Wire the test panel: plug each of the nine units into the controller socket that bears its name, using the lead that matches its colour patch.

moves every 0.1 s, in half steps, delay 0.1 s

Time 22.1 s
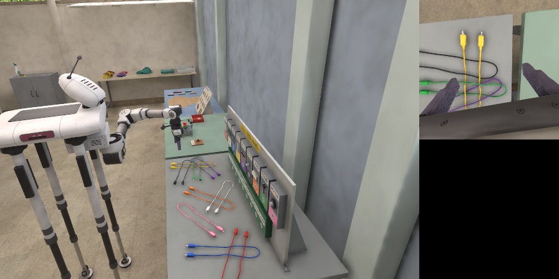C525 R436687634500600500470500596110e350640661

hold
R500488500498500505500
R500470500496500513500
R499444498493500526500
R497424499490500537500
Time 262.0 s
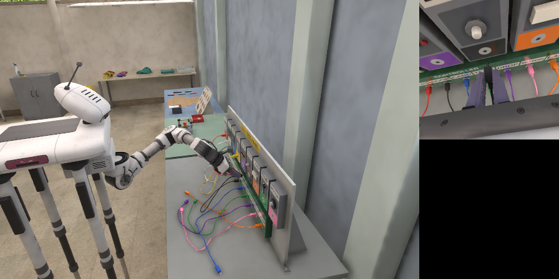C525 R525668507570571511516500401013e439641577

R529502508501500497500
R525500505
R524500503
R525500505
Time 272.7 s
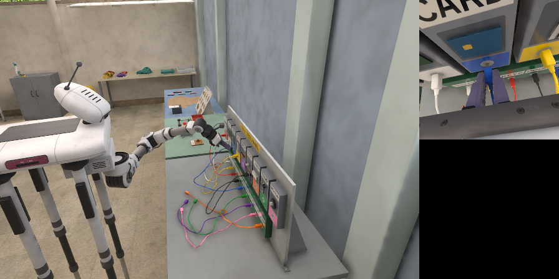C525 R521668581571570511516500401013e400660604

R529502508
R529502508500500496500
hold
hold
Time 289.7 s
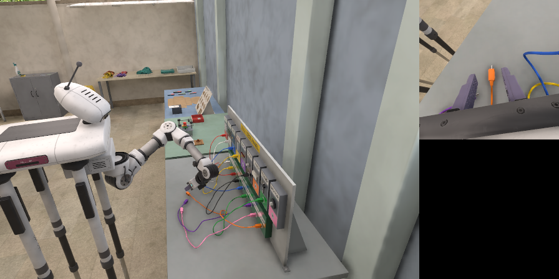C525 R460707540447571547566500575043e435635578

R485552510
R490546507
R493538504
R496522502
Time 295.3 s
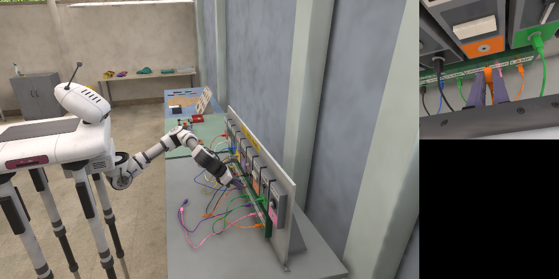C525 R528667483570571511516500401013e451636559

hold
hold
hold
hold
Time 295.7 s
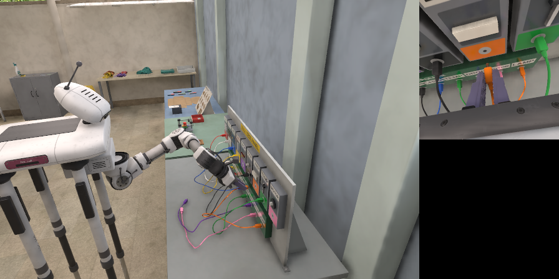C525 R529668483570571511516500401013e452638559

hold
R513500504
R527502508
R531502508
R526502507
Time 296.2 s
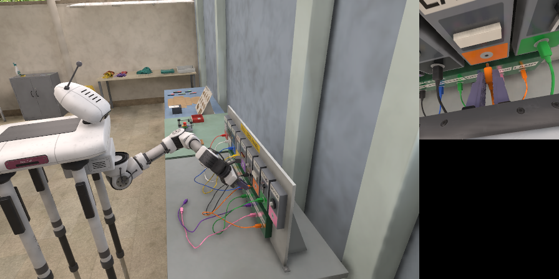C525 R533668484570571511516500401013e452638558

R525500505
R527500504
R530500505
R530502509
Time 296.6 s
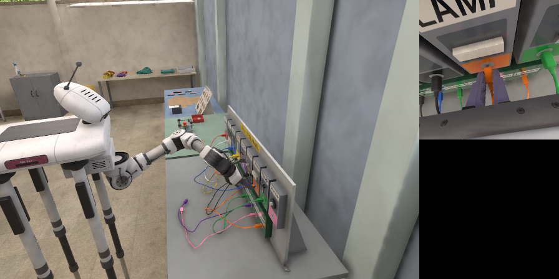C525 R537668484569571511516500401013e453639557

R527502508
hold
hold
hold
R509502504
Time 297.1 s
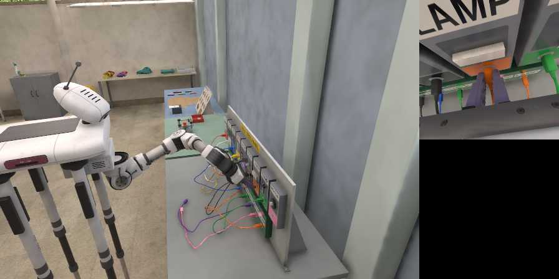C525 R538668485569572511516500401013e454640556

R499502503
R498502501
hold
R498500501
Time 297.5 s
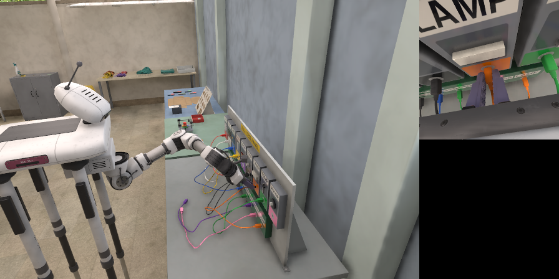C525 R538668485570571511516500401013e454639557

hold
R498500501500500500517
hold
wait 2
R498500501
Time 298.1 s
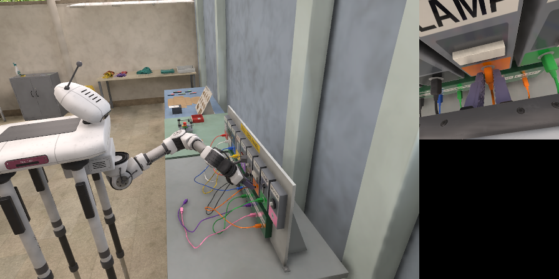C525 R538668485570570511516500401024e454640557

hold
R497496499
R483484498500498500500
R462470497500494500507
R432472508501488502500
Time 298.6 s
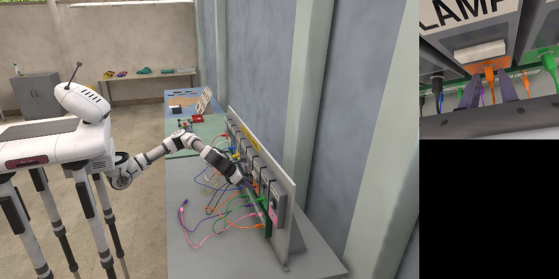C525 R537667485570570511516500401030e453639557

R407486521499482503513
R392514540500472504500
R387542552498460505513
R385558560497448508500
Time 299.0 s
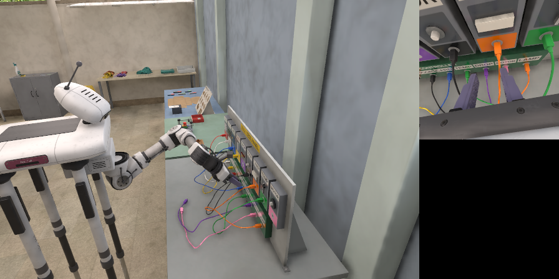C525 R520665488567571520528500404043e449634561

R383560561496440509500
R385558560496436509500e488486506
R385558560495434507500e485480506
R385558560495432507500e475464508
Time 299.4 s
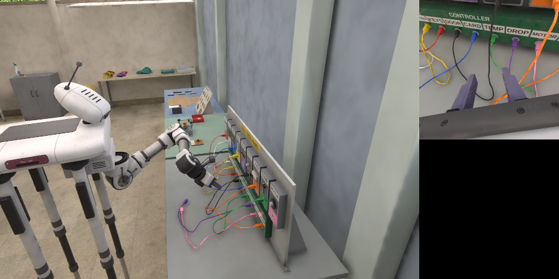C525 R496676500552575541562499422044e446633564

R383560561493434508500e473470514
R381560562494438505500
R385560560494444505500
R398564555496456505500
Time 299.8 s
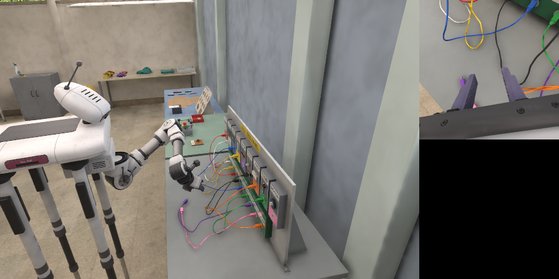C525 R472688512527579555590499456044e441628568

R417566548495470503500
R447562532496482502500
R475550517
R494532505501496502500
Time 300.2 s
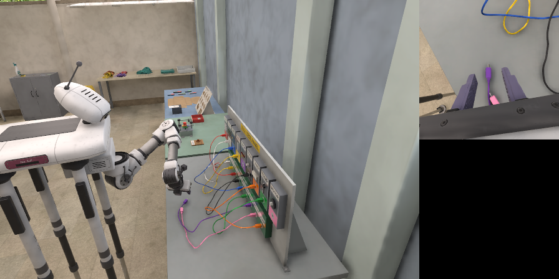C525 R455700521513581557598499478044e436632575

hold
hold
hold
R500520509498502501484
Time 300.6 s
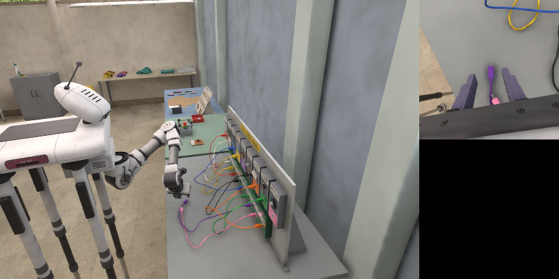C525 R455704522512581558598500480044e437633575

R499542516
R499554519500504500500
R499552516e506532511
R501546511
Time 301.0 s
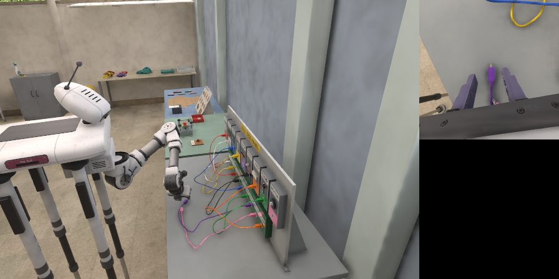C525 R455711525512581557598500479037e437637577

R502536508
R502520504
hold
hold
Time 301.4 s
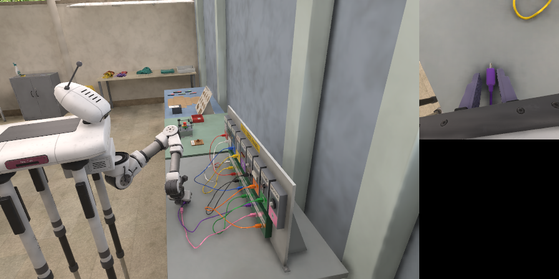C525 R455718526513581558598500478027e439641578

R500506500498500501473
hold
hold
hold
hold
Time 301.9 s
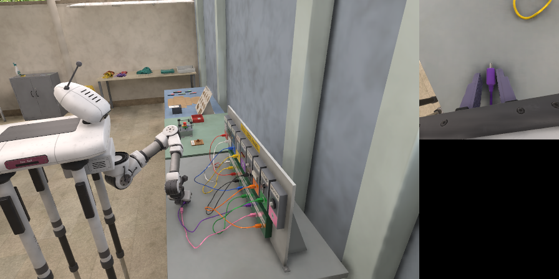C525 R454718526513581558598500478018e439641578

hold
hold
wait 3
R500482496500502500500
R499456489500504500500
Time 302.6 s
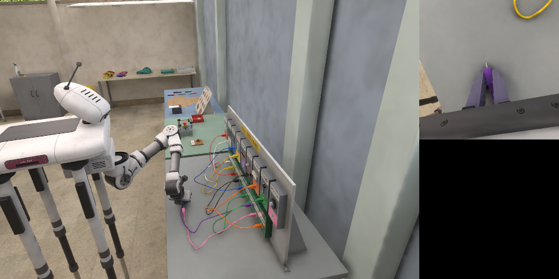C525 R454718526513581558598500478013e439641578

R500426487500508500500
R504408487500512500500
R511392490500518500500e462454509
R518382495500524500500e455460517
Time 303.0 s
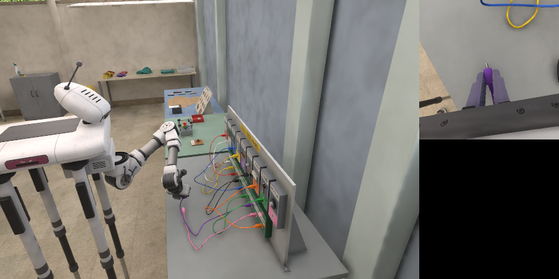C525 R455705524516581556596500473013e435634577

R524372499500530500500e449466522
R530368502500536500500e451474523
R541368506502542499500e439464521
R556374507502548499500e441470522
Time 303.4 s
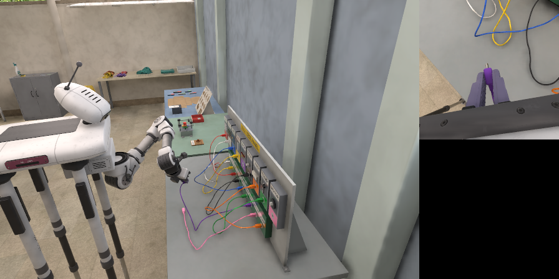C525 R459680523527581552589500454013e425627581

R573390509502556499500e459500526
R590412512500564500500
R602442514500568500500
R611468514502566499500
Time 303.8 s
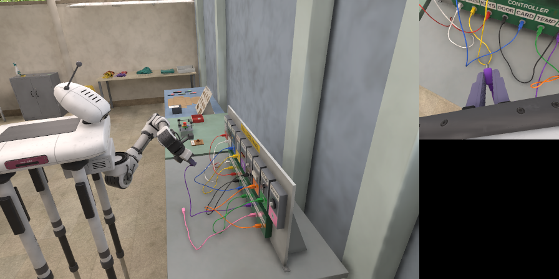C525 R473658525544581538565500424013e417626586

R619494512501564497500
R625516514501558497500
R616542514499540498500
R602560514499520498500e537558497
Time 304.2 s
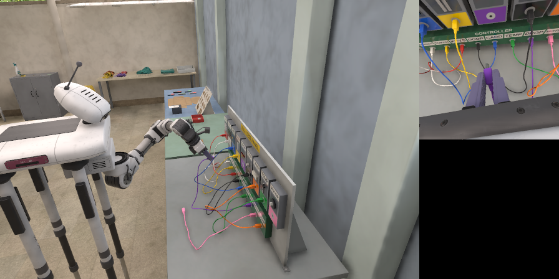C525 R496655528556581516526500404013e419639591

R590560512
R580548510502504499500
R565534509
R551526507500502500500
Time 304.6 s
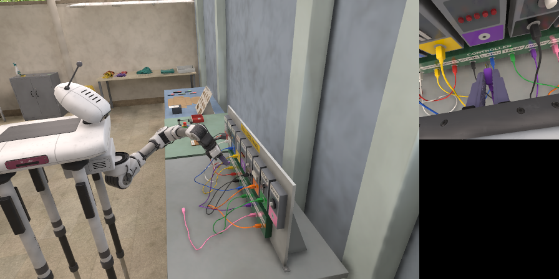C525 R515665531558581510517500402013e426648590

R529516503
hold
R500500500
hold
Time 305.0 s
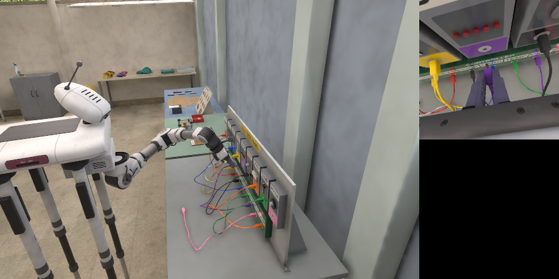C525 R522669532558581510516500401013e429650589

R503500501
R514500502500502500500
R525502505
R531502507500502500500
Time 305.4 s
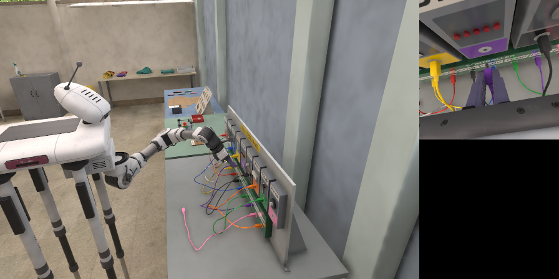C525 R523668532558581509516500401013e429650588

R528502506
R527500504
R527500504
R527500504
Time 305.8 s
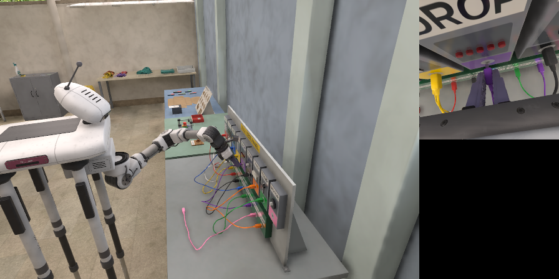C525 R528669533558581509515500401013e432650587

R529502508
R527502508
hold
hold
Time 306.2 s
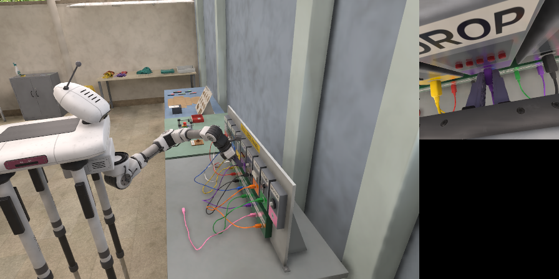C525 R531668533556582508515500401013e434650585

R509500504
R499500503
R496500502
hold
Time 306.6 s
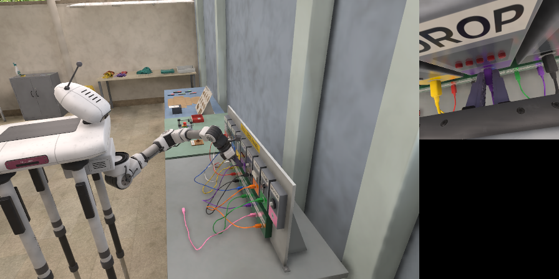C525 R531669533558581509515500401013e433650585

hold
R498500501501500502517
hold
hold
hold
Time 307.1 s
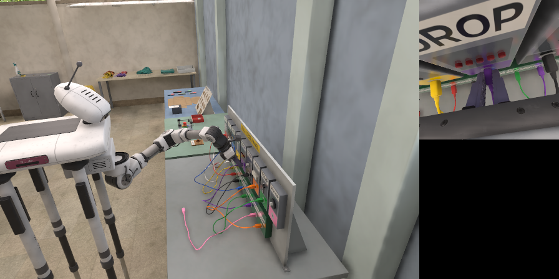C525 R531669533558581509515500401018e433650586

R496496500
R482482496499508498500
R462466493499516498508
R432460481500522500500
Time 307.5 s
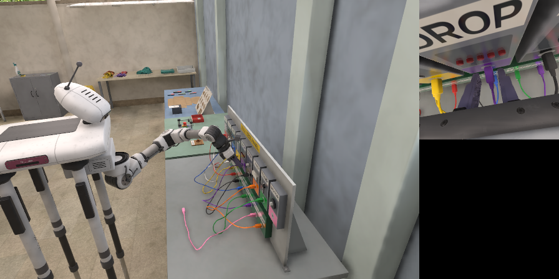C525 R529667533558581508513500401030e432649586

R407466469500526500504
R409482464499542498500e457524534
R422496466499558498500e465550532
R440504471499566498500
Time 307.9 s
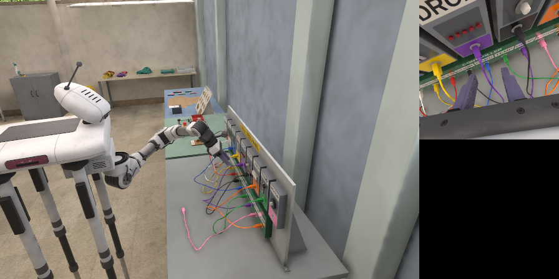C525 R513661527559580496493500400042e423650592

R448504473499570498500
R454502477499570498500
R458502479497568499503
R460502480497568499500
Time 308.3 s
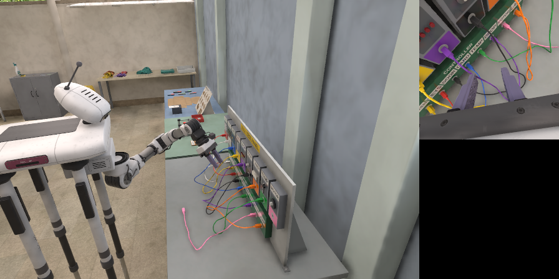C525 R501661522552580469448501415042e419662597

R460502480498568501500
R460500480498568501500e527538483
R461500482497568499500
R463502481497570499500
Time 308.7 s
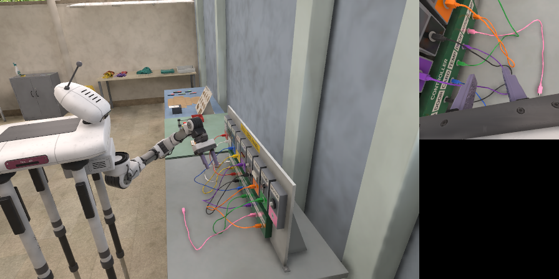C525 R493661518532579447414500448045e421671596

R462504484497568499500
R464502483497568499500e534500478
R462502484500568500500e520472490
R464504483500568500500e512446496
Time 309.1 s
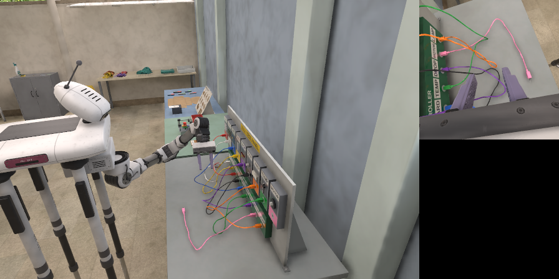C525 R486661514504577437400500494045e427675591

R466506486498568501500
R466508486496568502500
R466512486496568502500
R468514485498568501500
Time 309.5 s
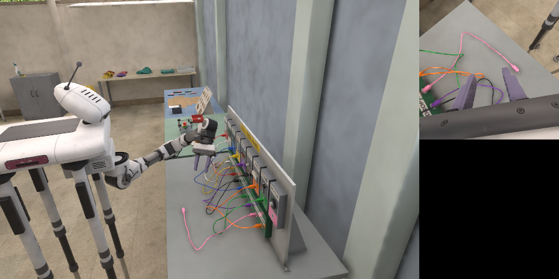C525 R479662512477577440407500536045e433669588

R468514487498568501500
R468518487501568502500
R470520491501568502500e470304498
R470522491499568503500e474312484
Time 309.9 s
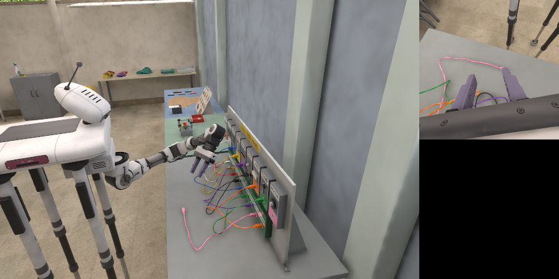C525 R472666508448575460439500579045e441666581

R472524494498568501500e498376462
R475530491499570503500e522438450
R477532491499568503500e521436444
R477536491499568503500e513424439
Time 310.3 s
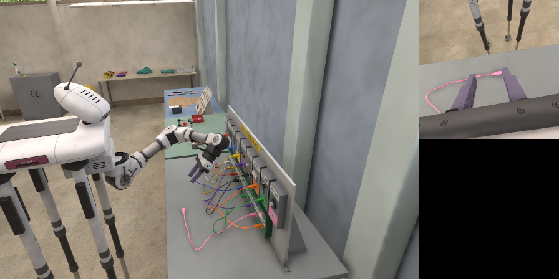C525 R466671506434574488482500598045e440640575

R480538492500568500500e514436436
R483544493501568502500e519458441
R484546495501568502500e521476446
R483546493501568502500e523488454
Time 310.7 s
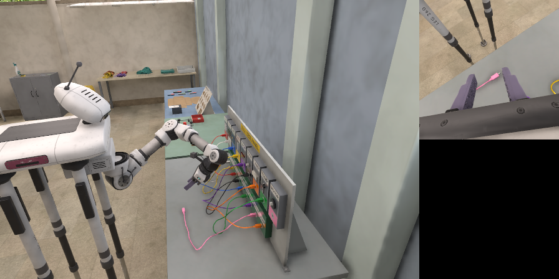C525 R462679505435573520530500596045e444627563

R483546493501568502500e523498458
R484550495501568502500e524508465
R486552494501568502500e525516466
R487556496500564500500e525522474
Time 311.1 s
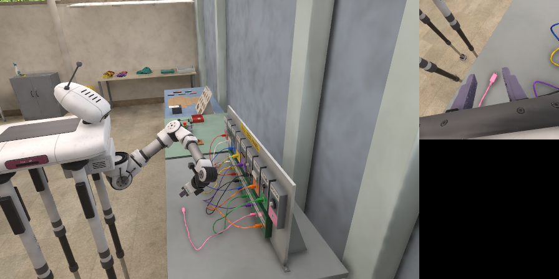C525 R459688504451572549571500571045e449626554

R487558498502558499500
R491558500502544499500
R495550503500528500500
R497530504500512500500
